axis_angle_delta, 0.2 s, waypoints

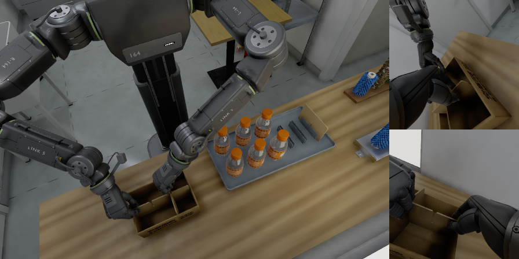R 531 -212 960, 7 34 -94, 100 -8 4, 0, tips 13 33 104, 14 45 105, 6 37 55, -8 36 49, -18 34 45. L 502 -108 957, 22 -4 -97, -6 100 -5, 0, tips 12 -32 105, 14 -47 106, 5 -37 55, -8 -35 50, -18 -34 45. Base. Camera 766 -58 1610, -55 13 -83, 35 93 -9

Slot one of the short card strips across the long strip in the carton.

right position: 0.0 0.0 0.0; thumb: 0.1 0.6 -0.2; index: 0.1 -0.8 -0.3; middle: 0.0 0.0 0.0; ring: 0.0 0.0 0.0; little: 0.0 0.0 0.0
left position: 0.0 0.0 0.0; gripper: 0.4; thumb: 0.0 0.6 0.0; index: -0.1 -0.6 0.0; middle: 0.0 0.0 0.1; ring: 0.0 0.0 0.0; little: 0.0 0.0 0.1
base: 0.0 0.0 0.0
